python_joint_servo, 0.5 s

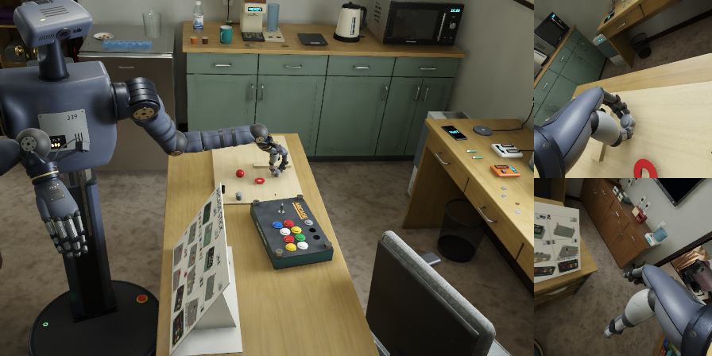R joints 85 29 -70 116 59 -94 65, 500 -34 352, 0 0 -100, 97 26 0, 96, tips 15 -12 123, 21 106 124, 4 106 125, -13 107 122, -28 104 102. L joints -31 21 82 83 14 -66 33, -33 771 40, 0 0 -100, 28 -96 0, 23, tips 15 -25 124, 24 -63 126, 6 -63 125, -10 -40 65, -21 -39 59. Torso joints 769. Base. Camera 1470 -32 1130, -74 38 -55, 41 91 7
right.servo_j([1.492, 0.510, -1.225, 2.030, 1.032, -1.632, 1.140])
right.gripper.move(0.096)
right.move_thumb(0.015, -0.012, 0.123)
right.move_index(0.021, 0.106, 0.124)
right.move_middle(0.004, 0.106, 0.125)
right.move_ring(-0.013, 0.107, 0.122)
right.move_little(-0.028, 0.104, 0.102)
left.servo_j([-0.538, 0.374, 1.434, 1.442, 0.248, -1.154, 0.582])
left.gripper.move(0.023)
left.move_thumb(0.015, -0.025, 0.124)
left.move_index(0.024, -0.063, 0.126)
left.move_middle(0.006, -0.063, 0.125)
left.move_ring(-0.010, -0.040, 0.065)
left.move_little(-0.021, -0.039, 0.059)
torso.move(0.769)
base.move(0.000, 0.000, 0.000)

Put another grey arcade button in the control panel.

right.servo_j([1.493, 0.509, -1.225, 2.029, 1.033, -1.633, 1.140])
left.servo_j([-0.543, 0.370, 1.362, 1.691, 0.272, -1.329, 0.600])
left.gripper.move(0.007)
left.move_thumb(0.016, -0.039, 0.121)
left.move_index(0.023, -0.056, 0.124)
left.move_middle(0.006, -0.058, 0.123)
left.move_ring(-0.010, -0.040, 0.060)
left.move_little(-0.020, -0.039, 0.055)
base.move(0.000, 0.000, -0.001)
